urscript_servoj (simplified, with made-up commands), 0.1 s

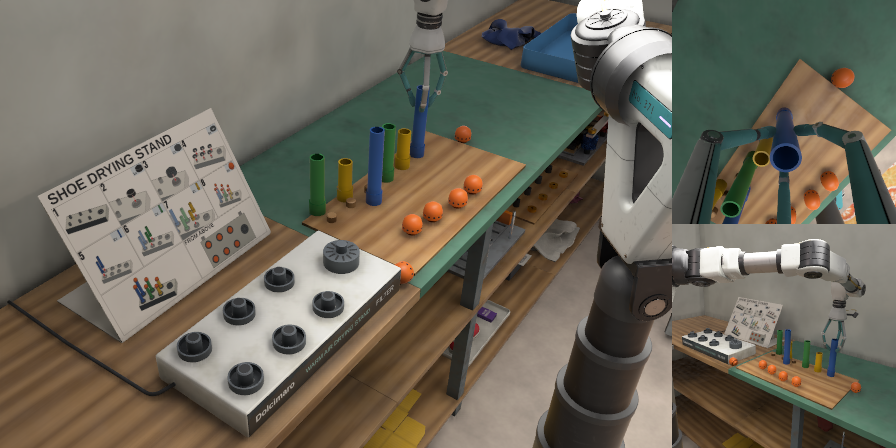R joints 70 115 -93 76 -75 70 -4, 172 -773 973, 1 0 -100, -79 61 -1, 27, tips 0 -18 199, 18 11 199, -17 10 199. Torso joints 440. Base. Camera 578 773 1742, -10 -80 -58, -99 12 1
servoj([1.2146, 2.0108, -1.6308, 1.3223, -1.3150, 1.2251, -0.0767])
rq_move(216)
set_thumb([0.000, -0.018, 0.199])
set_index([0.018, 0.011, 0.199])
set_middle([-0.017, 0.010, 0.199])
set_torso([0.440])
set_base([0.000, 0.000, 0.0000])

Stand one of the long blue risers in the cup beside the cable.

servoj([1.2258, 2.0298, -1.5833, 1.3363, -1.3369, 1.2789, -0.0676])
rq_move(237)
set_thumb([0.000, -0.007, 0.195])
set_index([0.003, 0.001, 0.194])
set_middle([-0.002, 0.001, 0.193])
set_base([0.000, 0.000, 0.0002])
